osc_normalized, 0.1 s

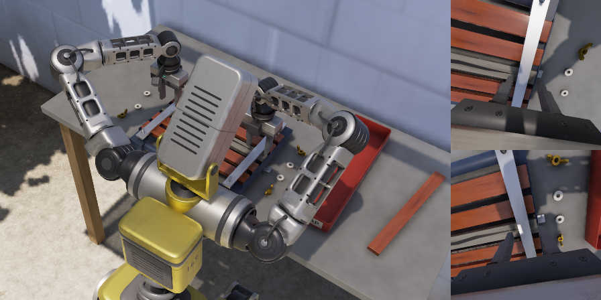R 382 -17 900, -1 0 -100, -5 -100 0, 50. L 399 312 906, 0 1 -100, 5 100 1, 50. Base. Camera -589 -440 1992, 60 33 -73, 52 -85 4

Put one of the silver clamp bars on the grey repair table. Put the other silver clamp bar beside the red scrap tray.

[-0.003, 0.001, -0.038, 0.000, 0.000, 0.000, 0.09, -0.002, -0.005, -0.048, 0.000, 0.000, 0.000, 0.09, 0.000, 0.000, 0.000]
